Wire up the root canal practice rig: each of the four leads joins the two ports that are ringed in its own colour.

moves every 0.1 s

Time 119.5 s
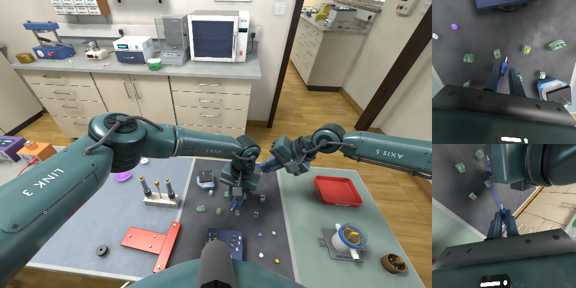C542 R539613349448581527428441537011e618549282 L516638332495599489411500546021e457552310 E500542

L500516498
L500512499
L500509500
hold
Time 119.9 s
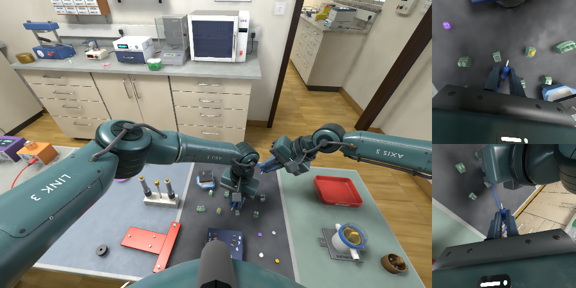C542 R539612349448581528428441537011e618549282 L516642332495599489411501546021e459555309 E500542

hold
hold
L500501500500500500479
L500500500
hold
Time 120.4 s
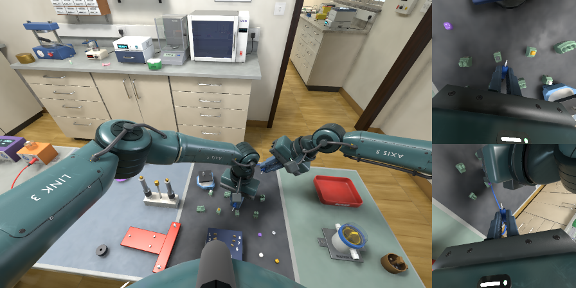C542 R539613349448581528428441537011e618549282 L517642332495599489411501546011e458555309 E500542

hold
hold
hold
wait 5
R501499501500501500500 L501490500500499500500
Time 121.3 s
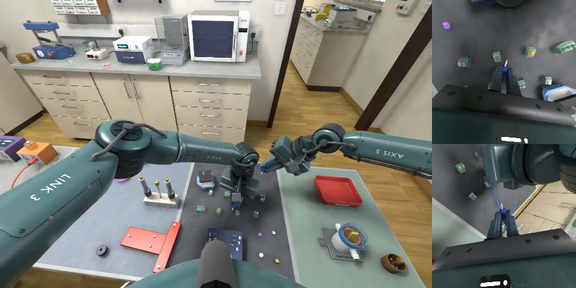C542 R539613349448581528428441537011e618549282 L516642332495599489411500546010e458555309 E500542

R501498502 L501477502500498500500
R504494507499503500500 L501463507499495499500
R507490514498506500500 L501454512498490498500
R512484525497511500500 L503452519497483495500
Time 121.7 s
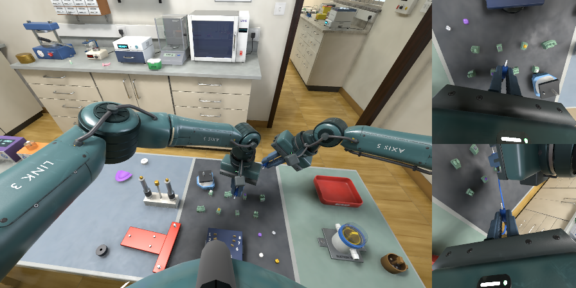C542 R541609353449581529431442542011e617548282 L517626335498599487407503536010e455547311 E500542

R517479534497514499500e494488509 L504455525496477493500
R519476536496518499500e493486510 L503462527496472492500
R517476533495520500500e491486512 L503467526497470491500
R513477524495523501500 L502470521499470491500
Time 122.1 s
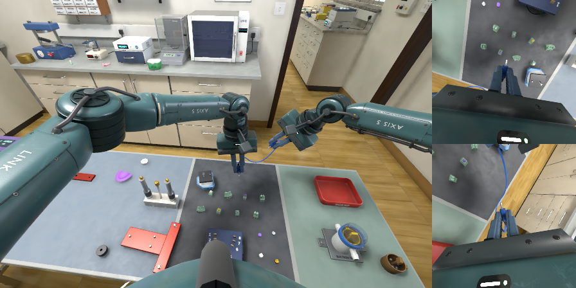C542 R549600367458583536445445563011e615544286 L519610346516597485401516496010e451542312 E500542

R510476516494525501500 L501468517500470490500
R507477508494526501500 L500466512501470490500
R505478505494527502500 L500466510501470490500
R503479502495528504500 L500465509503470490500
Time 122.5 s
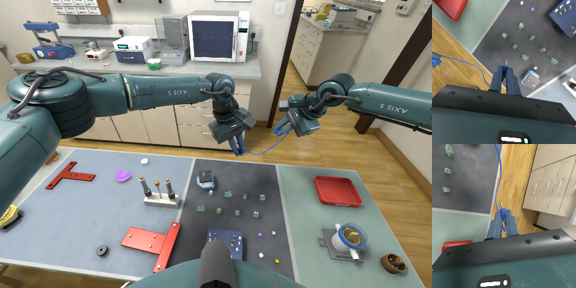C542 R552590370470586542475451583011e613538288 L519596351534594497416529455010e439535312 E500542

R503479500495528505500 L499465507504470490500e474470495
R502478498495528505500 L499464506504470491500e477467492
R502478497496529506500 L499464506505470492500
R501479495497530507500 L498464505506470493500
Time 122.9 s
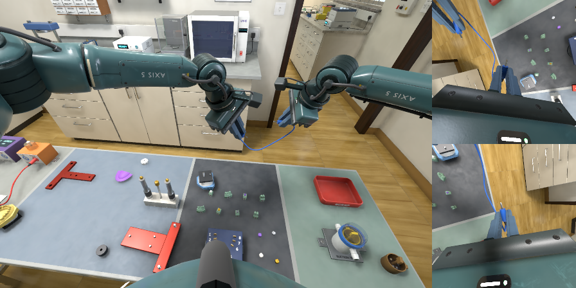C542 R552581369481587546515456589011e613533289 L518581354542588521446543427010e430522309 E500542

R501479494497530507500e498486500 L498464504507470493500
R499479493498530507500 L498463504508470494500
R499480493499529507500 L498465504508472495500
R499485494500523506500 L499472503507478497500
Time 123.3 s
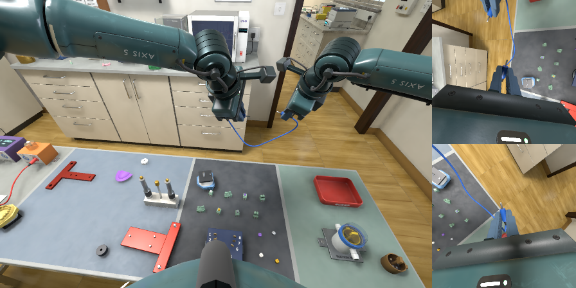C542 R552574367491587549551461577011e611528289 L517567355536582544478553418010e430506304 E500542

R500489496500516505500 L500481502505484498500
R500495498500509503500 L500491501502491499500
L499497500
hold
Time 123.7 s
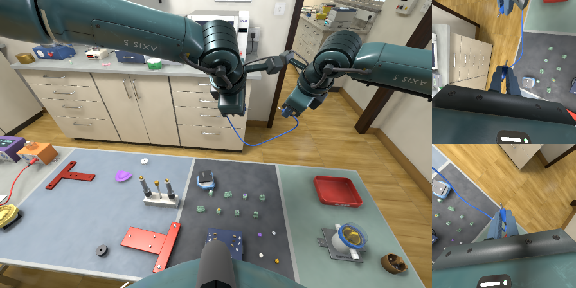C542 R552571365495586550564464568011e611527289 L517562355530580552492557418010e432501302 E500542

L500500500
hold
hold
B500502500
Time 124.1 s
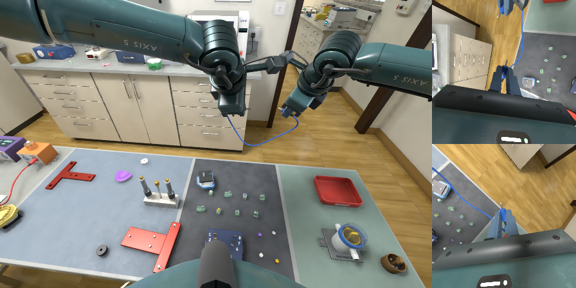C542 R552571365495586550563464568011e611527289 L517562355530580552492557418010e432501302 E500542

B500504500
B501507500
B501508500
B501510500
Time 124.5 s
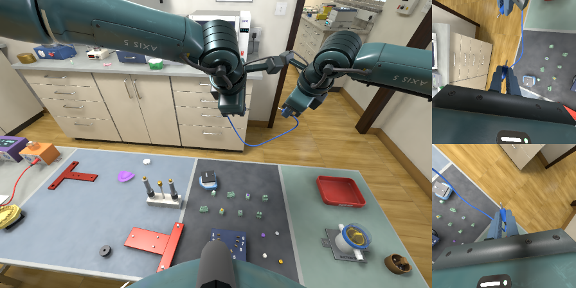C542 R552571365495586550563464568011e611527289 L517562355530580552492557418010e432501302 E500542

B501511500
B501513499
B501515499
B502516500
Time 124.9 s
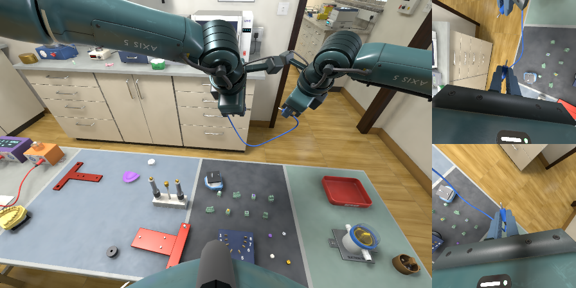C542 R552571365495586550563464568011e612527289 L517562355530580552492557418010e433501301 E500542

B502518500
B502520500
B502522499
B502522499
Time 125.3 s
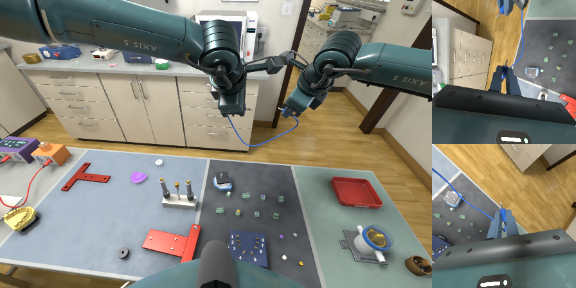C542 R552571365495586550563464568011e612527289 L517562355530580552492557418010e434501301 E500542

B502524499
B503526500
B503528500
B503529500
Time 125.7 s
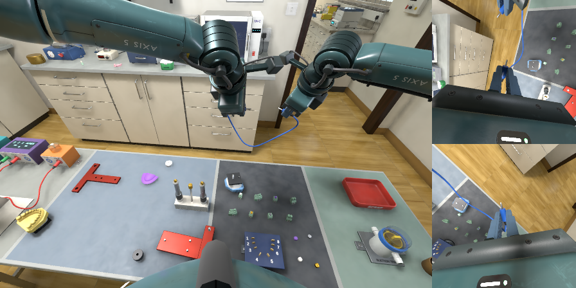C542 R552571365495586550563464568011e613527289 L517563355530580552492557418010e434501301 E500542

B503530499
B503531499
B503532499
B503533499
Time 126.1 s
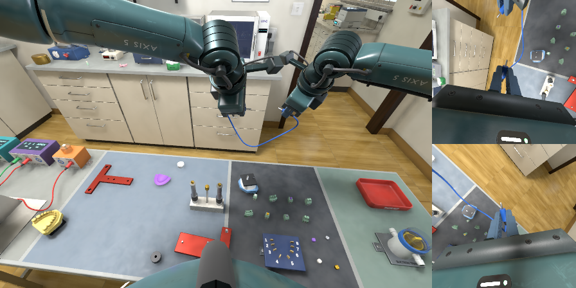C542 R552571365495586550563464568011e613527289 L517562355530580552492557418010e434501301 E500542

B503535499
B503535499
B504537500
B504537500
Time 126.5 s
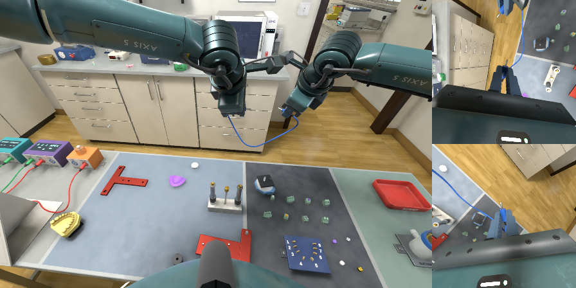C542 R552571365495586550563464568011e613527289 L517562355530580552492557418010e434501301 E500542

B504538499
B504539499
B504539499
B503540499
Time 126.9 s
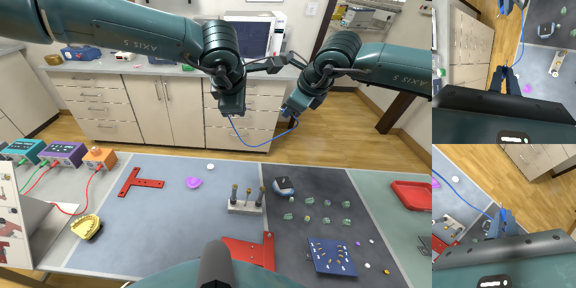C542 R552571365495586550563464568011e613527289 L517562355530580552492557418010e435501301 E500542

B503540499
B504541499
B505542499
B504542499
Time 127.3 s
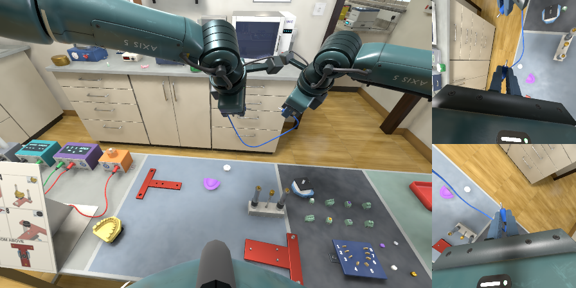C542 R552571365495586550563464568011e613527289 L517562355530580552492557418010e435501301 E500542

B504542499
B504542499
B504543499
B504542499
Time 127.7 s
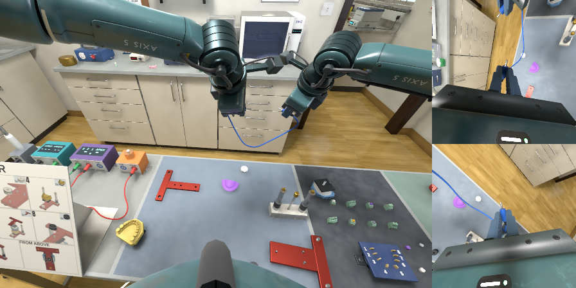C542 R552571365495586550563464568011e613527289 L517563355530580552492557418010e435501301 E500542

B504542499
B504542499
B504542499
B504542499
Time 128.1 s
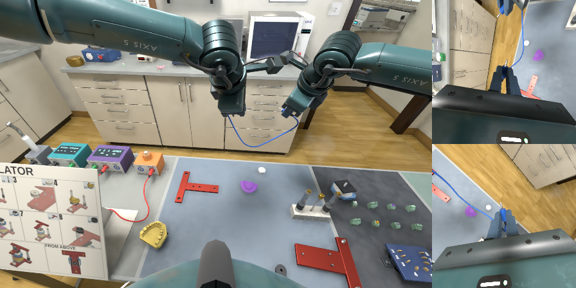C542 R552571365495586550563464568011e613527289 L517562355530580552492557418010e435501301 E500542

B504541500
B504541500
B504540499
B504540499
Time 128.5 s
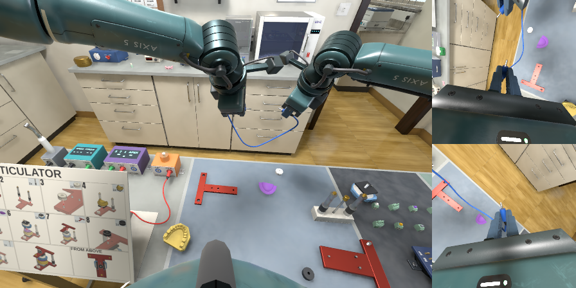C542 R552571365495586550563464568011e613527289 L517562355530580552492557418010e435501301 E500542

B504539499
B504538499
B504537499
B503537499
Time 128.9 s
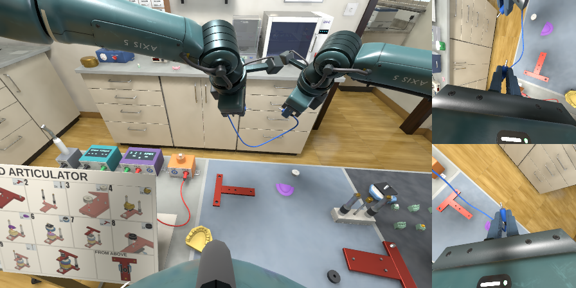C542 R552571365495586550563464568011e613527289 L517562355530580552492557418010e434501301 E500542

B503536499
B503535499
B504534500
B503533500
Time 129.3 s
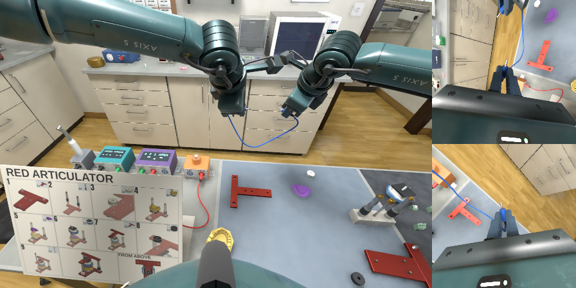C542 R552571365495586550563464568011e613527289 L517562355530580552492557418010e434501301 E500542

B503531499
B503529499
B503529499
B502527500
